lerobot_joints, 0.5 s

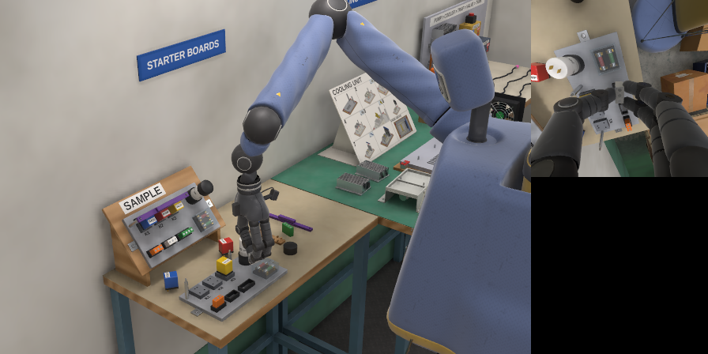R joints 123 2 -108 115 -59 26 47, 530 187 110, -6 1 -100, -92 39 6, 7, tips 0 -15 175, 15 13 177, -15 15 177. Torso joints 581. Camera -344 1392 1069, 51 -74 -45, -83 -56 -1
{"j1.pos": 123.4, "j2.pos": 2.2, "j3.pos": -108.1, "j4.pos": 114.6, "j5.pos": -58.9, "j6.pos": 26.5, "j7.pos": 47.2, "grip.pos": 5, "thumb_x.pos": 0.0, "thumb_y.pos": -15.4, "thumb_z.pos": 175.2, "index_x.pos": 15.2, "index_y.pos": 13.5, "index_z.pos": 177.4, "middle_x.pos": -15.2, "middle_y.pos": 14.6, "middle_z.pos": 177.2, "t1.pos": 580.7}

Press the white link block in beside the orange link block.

{"j1.pos": 121.6, "j2.pos": -6.9, "j3.pos": -110.2, "j4.pos": 105.0, "j5.pos": -56.4, "j6.pos": 27.6, "j7.pos": 31.2, "grip.pos": 0, "thumb_x.pos": 0.0, "thumb_y.pos": 17.9, "thumb_z.pos": 155.9, "index_x.pos": 15.2, "index_y.pos": -13.3, "index_z.pos": 163.6, "middle_x.pos": -15.2, "middle_y.pos": -12.2, "middle_z.pos": 163.5, "t1.pos": 580.6}
